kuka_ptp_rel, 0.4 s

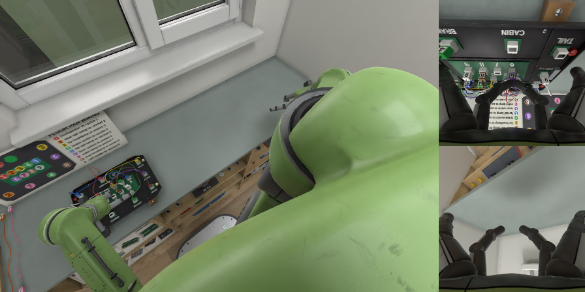R joints 70 -21 75 63 57 -114 -88, 323 -621 147, 44 -24 -87, 48 88 0, 126, tips 18 -98 131, 18 104 128, -18 21 146, -18 -22 147. L joints 5 -32 36 112 37 -107 -62, 444 218 56, 46 0 -89, 2 100 0, 126, tips 18 98 131, 18 -104 128, -18 -6 144, -18 10 146. Torso joints 640. Base. Camera 84 -41 729, 39 -29 -87, -60 -80 0

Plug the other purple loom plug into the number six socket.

L: PTP_REL {A1 -0.12, A2 -0.01, A3 -0.02, A4 -0.01, A5 -0.08, A6 0.05, A7 0.09}
L: SET_middle({middle_x 0.0, middle_y -2.5, middle_z 4.4})
L: SET_ring({ring_x 0.0, ring_y -9.5, ring_z -2.7})
